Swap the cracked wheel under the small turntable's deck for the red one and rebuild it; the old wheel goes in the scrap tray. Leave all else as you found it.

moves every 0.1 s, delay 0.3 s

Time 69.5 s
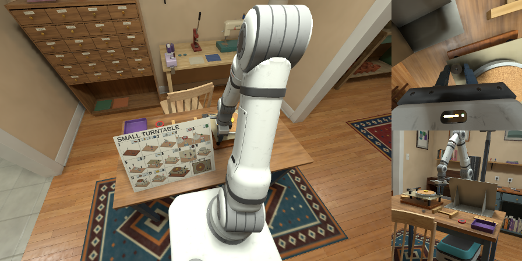C551 R535664368500600500523500597035e533526321 E489551

R500501499500562500500
R500501500500562501500
R500501500500558501482
R500501500500538500500
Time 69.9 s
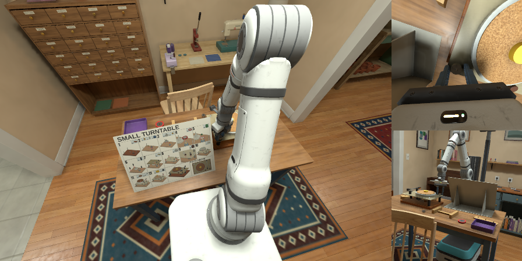C551 R535664368500600500591500542035e532526320 E489551

hold
hold
hold
hold
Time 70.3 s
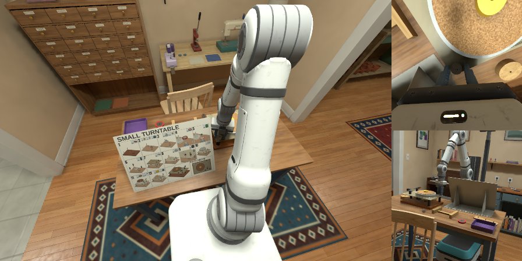C551 R535664368500600500597500477028e532526320 E489551

R500501500500496500500
R500501500500475500500
R500501500500452500500
R500501500500441500500
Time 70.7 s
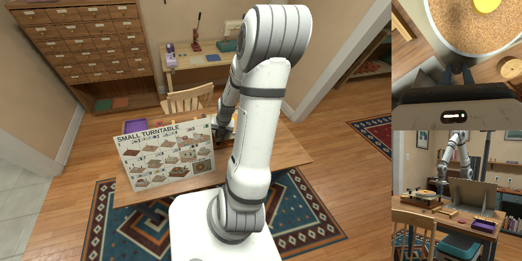C551 R535664368500600500597500477026e532526320 E489551

R500501500500439500500
R500501500500438500500
R501501500500437500500
R501501500500438499500
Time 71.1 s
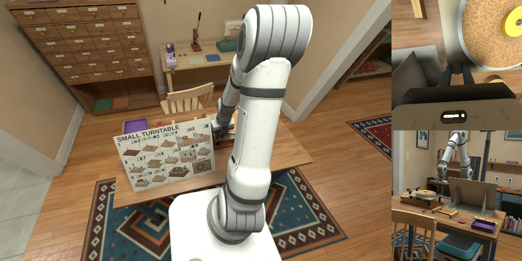C551 R535664368500600500590500543026e533526320 E489551

R501501500500438499500
R501501500500438499500
R501501500500438500500
R501501500500438500500
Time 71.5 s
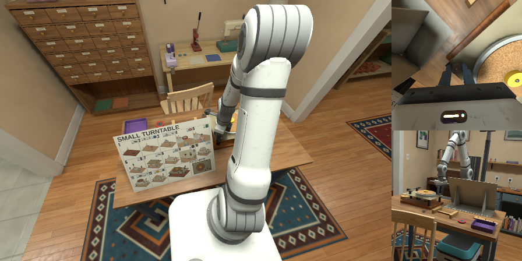C551 R535664368500600500523500597026e533526320 E489551

R501501500500437500500
R501501500500437499500
R501501500501442499500
R501501500500463500500
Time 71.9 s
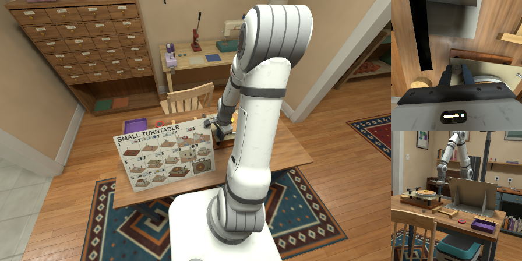C551 R535664368499600499438500579026e533526320 E489551

R500501500500485500500
hold
hold
R500501500500501500510
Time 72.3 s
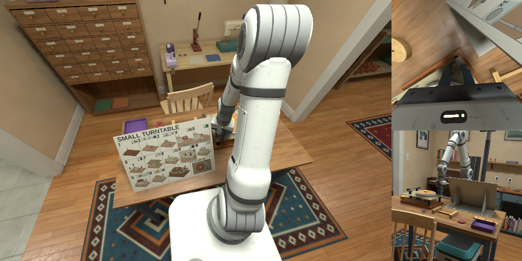C551 R535664368500600499403500524026e533526320 E489551

R500501500500500500509
hold
hold
R500501500500505500500
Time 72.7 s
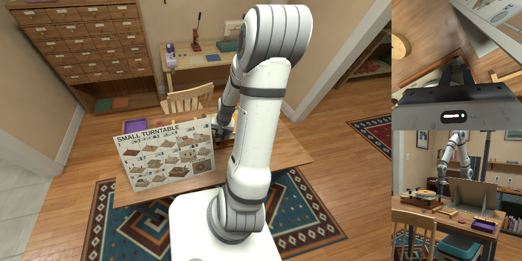C551 R535664368500600499403500523031e533526320 E489551

R500501500500525500500
R500501500500548500500
R500501500500560500500
R501501500500562500500
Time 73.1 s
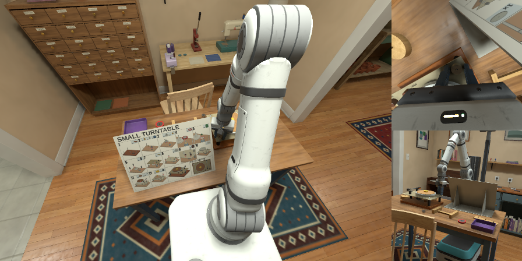C551 R535664368500600499404500529035e533526320 E489551

R501501500500562500500
R500501500500562500500
R499501500500562500500
R500501500500562500500
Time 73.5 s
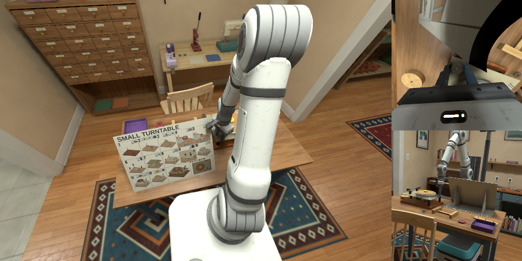C551 R535664368500600500458500591035e533526320 E489551

R500501500500562500500
R500501500500562500500
R500501500500562500500
R500501500500562500500
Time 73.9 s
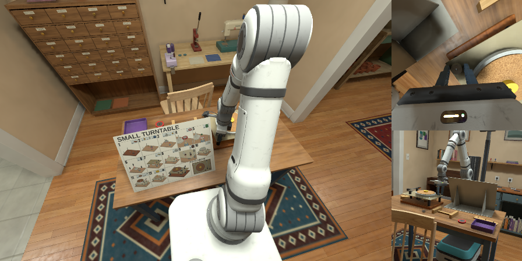C551 R535664368500600500545500590035e533526320 E489551

R500501500500562501500
R500501500500558501482
R500501500500537500500
R500501500500515500500
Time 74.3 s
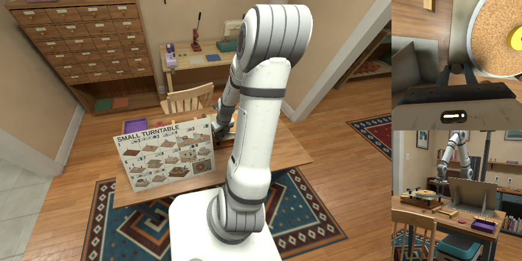C551 R535664368500600500598500521035e532526320 E489551

hold
R500501500500496500500
R500501500500474500500
R500501500500452500500
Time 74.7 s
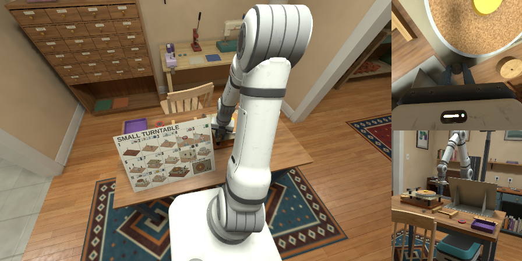C551 R535664368500600500597500476026e533526320 E489551

R500501499500440500500
R500501500500438500500
R501501500500438500500
R501501500500438500500
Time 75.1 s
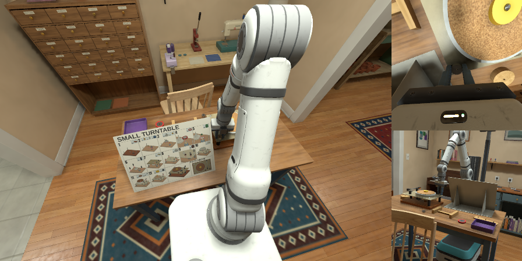C551 R535664368500600500598500522025e533526320 E489551

R501501500500438500500
R501501500500438499500
R501501500500438499500
R501501500500438500500
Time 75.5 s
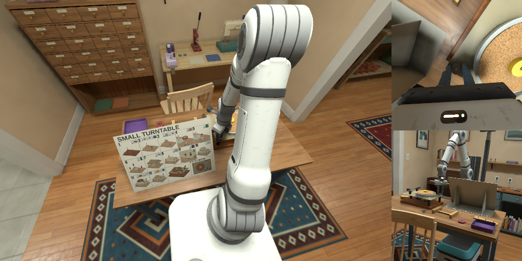C551 R535664368499600500544501590025e533526320 E489551

R501501500500438500500
R501501501500437500500
R501501501501437500500
R501501501501442500500
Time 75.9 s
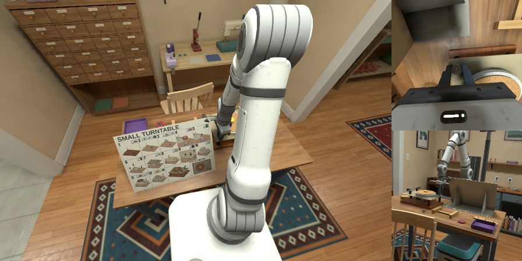C551 R535664368500600499457500591025e533526320 E489551

R501501501501463500500
R501501501501485500500
hold
hold
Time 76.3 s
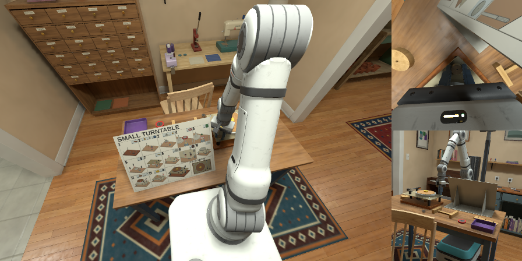C551 R535664368500600499404500528025e533526320 E489551

R501501501500501500510
hold
hold
hold
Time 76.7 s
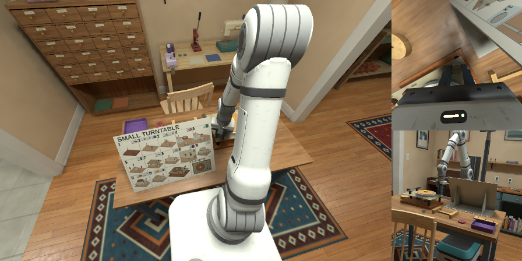C551 R535664368500600499403500522025e533526320 E489551

R499501500501504500500
R499501500500525500500
R500501500500548500500
R500501500500560500500
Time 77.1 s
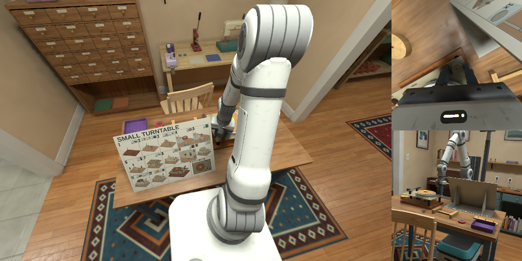C551 R535664368500600500403500525035e533526320 E489551

R500501500500562500500
R500501500500562500500
R500501500500562500500
R500501499500562500500
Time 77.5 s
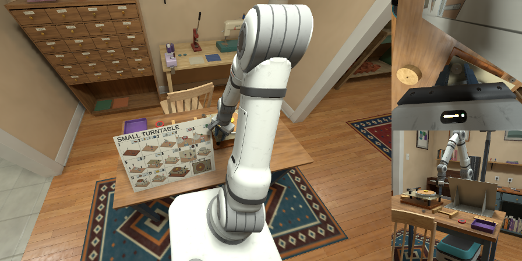C551 R535664368500600500448500585035e533526320 E489551

R500501499500562500500
R500501500500562500500
R500501500500562500500
R500501500500562501500
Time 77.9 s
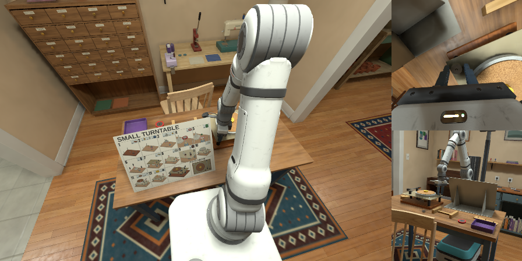C551 R535664368500600500534500594035e532526320 E489551

R500501500500562501500
R500501500500562500500
R500501500500558500481
R500501500500537500500
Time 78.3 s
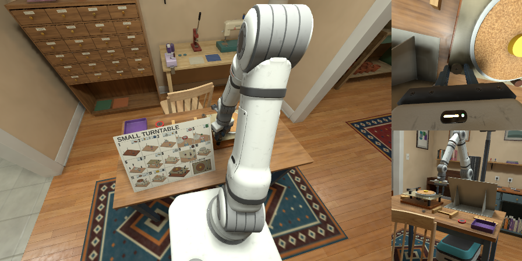C551 R535664368500600500591500542035e533526320 E489551

R501501500500515501500
hold
R500501500500496500500
R500501500500474500500
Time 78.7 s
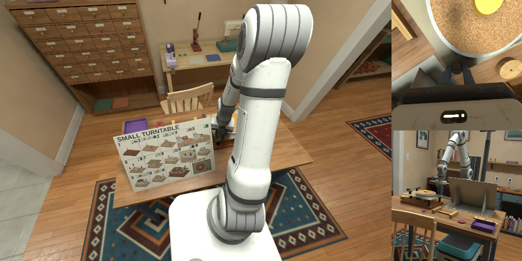C551 R535664368500600500597500477026e532526320 E489551

R500501500500452500500
R500501500500440500500
R500501500500438500500
R501501500500438499500
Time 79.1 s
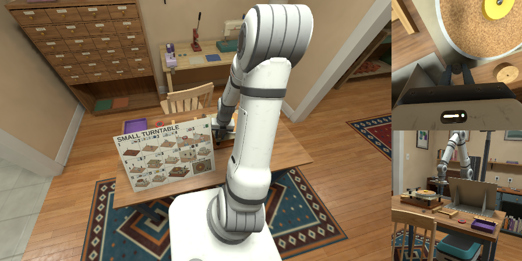C551 R535664368500600500599500511025e533526320 E489551

R501501500500438499500
R501501500500438500500
R501501500500438500500
R501501500501438499500
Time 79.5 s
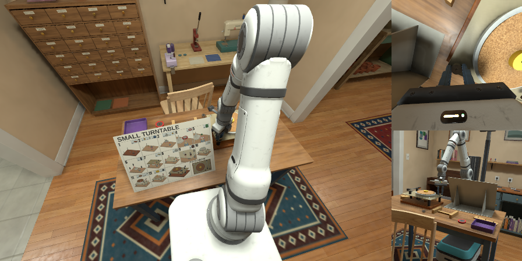C551 R535664368500600499554501584025e533526320 E489551

R501501500501437499500
R501501500500437500500
R501501500500438500500
R501501501501438500500
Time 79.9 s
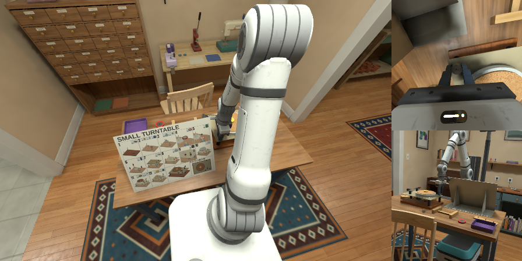C551 R535663368500600500467500595025e533526320 E489551

R501501501501442500500
R501501501501463499500
R501501501501485500500
R501501501500497500500
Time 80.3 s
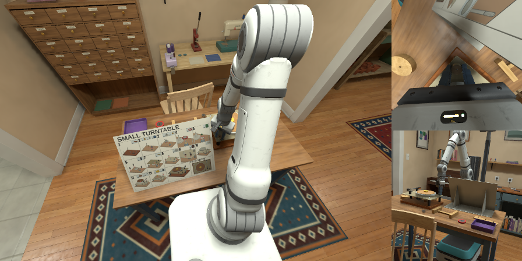C551 R535663368500600499407500536025e533526320 E489551

hold
hold
R500501501501501500510
hold
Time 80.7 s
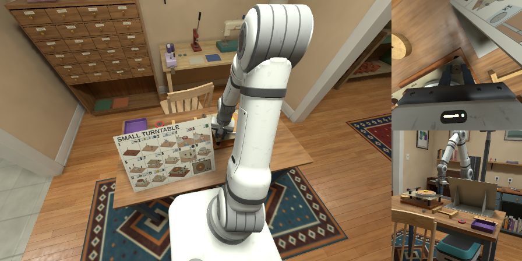C551 R535663368500600499403500523025e533526320 E489551

hold
hold
R500501499500503499500
R501501499499522500500
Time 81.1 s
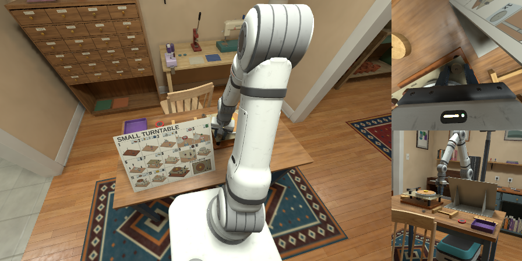C551 R535663368499600500403499523035e533526320 E489551

R500501500500542500500
R500502500500552500500
R500501500500554500500
R500501500500554500500
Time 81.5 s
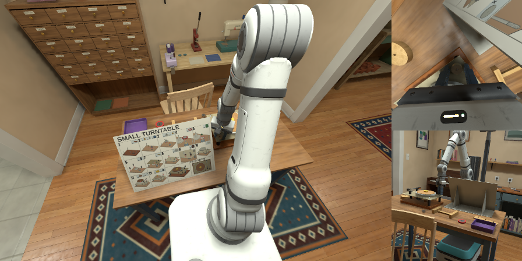C551 R535663368500600500414500551035e533526320 E489551

R500501500500554500500
R500501500500554500500
R500501500500555500500
R500501500500555500500
